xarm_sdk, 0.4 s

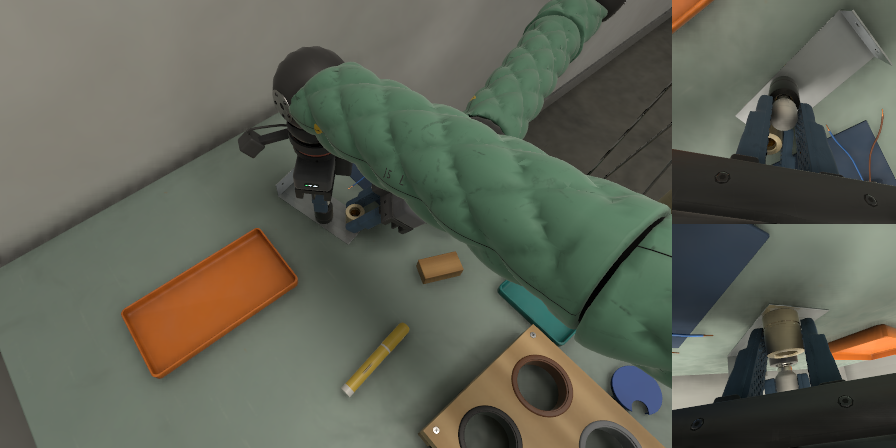R 761 79 23, 68 -8 -73, 11 99 0, 30. L 810 63 58, -1 0 -100, -21 -98 0, 21. Camera 813 428 586, -3 -51 -86, -100 9 -1
right.set_servo_cartesian([760.6, 79.2, 22.9, -180.0, 43.1, 173.5])
right.set_gripper_position(229)
left.set_servo_cartesian([810.1, 63.2, 57.8, 179.8, 0.3, -12.3])
left.set_gripper_position(165)

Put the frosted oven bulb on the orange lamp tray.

right.set_servo_cartesian([760.8, 79.3, 22.3, -179.8, 43.2, 173.7])
right.set_gripper_position(0)
left.set_servo_cartesian([809.5, 63.1, 57.0, 179.7, 0.3, 4.0])
left.set_gripper_position(116)
